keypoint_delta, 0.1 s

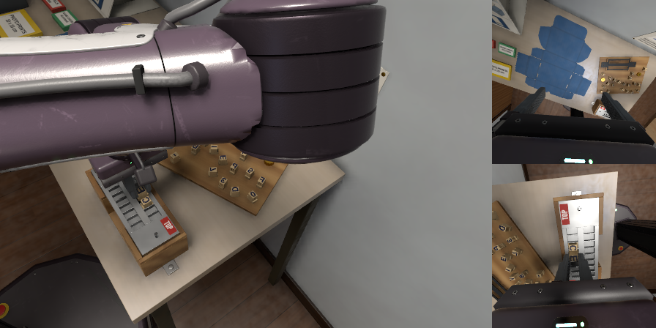R -151 531 339, 0 100 0, -79 0 -61, 15. L -225 239 747, 0 100 0, 82 0 -57, 110. Base. Camera 635, 7 79 61, 100 -8 0

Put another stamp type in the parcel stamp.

R500509500489499491512499509 L500500500 B500500500
